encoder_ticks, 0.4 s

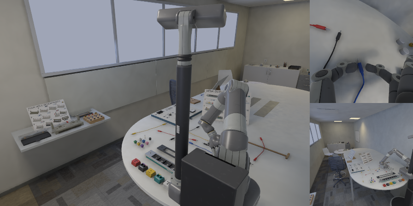R joints -21 53 25 99 -75 99 -146, 445 158 23, -15 -72 -67, -97 -3 24, 20, tips 0 -23 158, 30 123 158, 0 20 160, -30 123 159. Torso joints 974. Base. Camera -583 -225 798, 66 67 -35, 70 -71 -2
1807,2656,2328,3178,1198,3174,385,20,0,-23,158,30,123,158,0,20,160,-30,123,159,974,0,0,2048

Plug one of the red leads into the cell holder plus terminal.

1814,2619,2323,3171,1200,3197,339,21,0,-23,158,30,125,157,0,21,160,-30,125,157,974,0,0,2048
